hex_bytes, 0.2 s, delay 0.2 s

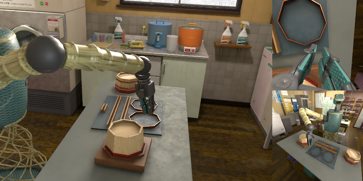R 86 595 1118, 20 98 3, 87 -16 -47, 17. Camera 724, 2 40 91, 100 -4 0

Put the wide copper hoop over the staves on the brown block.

94583C93089E780850D89
